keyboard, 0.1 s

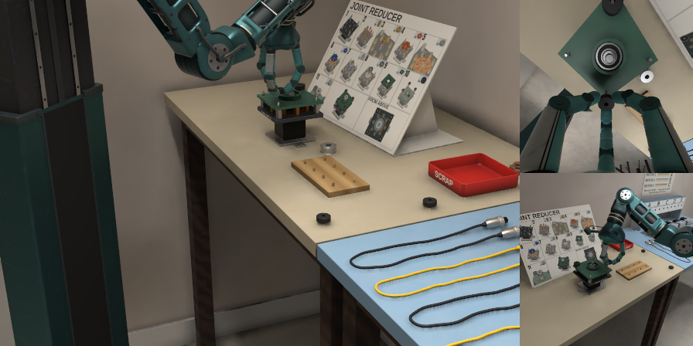R 27 488 1688, 0 100 0, 64 0 -77, 20, tips 0 -19 152, 16 9 152, -16 9 152. Base. Camera 1477, -1 38 93, 100 3 0

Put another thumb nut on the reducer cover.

> f4 x15
